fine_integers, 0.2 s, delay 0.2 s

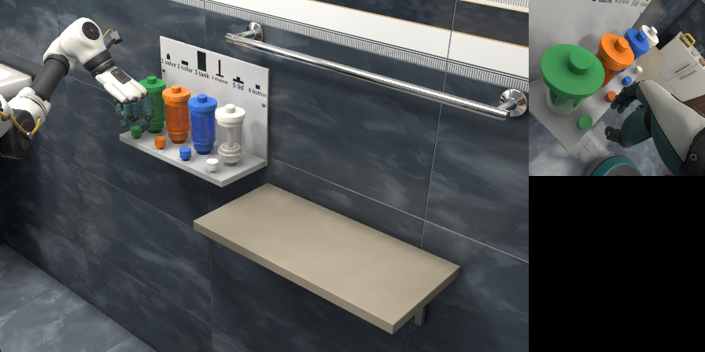R 506 -321 115, 4 -1 -100, -21 -98 0, 32, tips 15 23 124, 24 70 125, 6 71 125, -10 40 66, -21 39 60. Base. Camera -896 -901 760, 87 17 -46, 20 -98 2
50624,-32097,11546,31229,-3267,681,3239,1535,2307,12427,2384,7029,12514,646,7064,12515,-992,4010,6582,-2148,3874,5968,0,0,0

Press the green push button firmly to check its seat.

46617,-31467,10833,31469,-135,72,3251,1589,2218,12445,2380,7013,12511,642,7107,12507,-1003,4008,6542,-2100,3923,5940,4,0,2
